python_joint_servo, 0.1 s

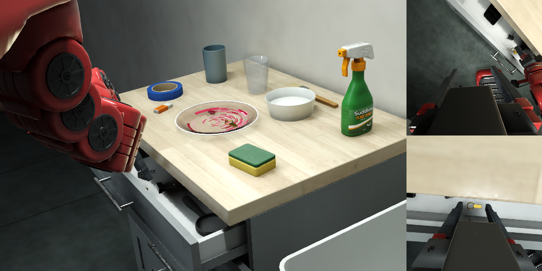R joints 22 18 -30 7 -49 -30 73, 668 -32 64, 23 -22 -95, -70 -71 -1, 55. L joints 44 33 -27 4 8 -37 12, 683 203 266, 0 0 -100, 0 -100 0, 80. Torso joints 670. Camera -449 -575 730, 86 28 -43, 27 -96 -10
right.servo_j([0.389, 0.312, -0.531, 0.120, -0.857, -0.528, 1.267])
right.gripper.move(0.055)
left.servo_j([0.763, 0.577, -0.463, 0.063, 0.137, -0.638, 0.205])
left.gripper.move(0.080)
torso.move(0.670)

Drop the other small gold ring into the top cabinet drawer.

right.servo_j([0.339, 0.316, -0.549, 0.187, -0.861, -0.610, 1.132])
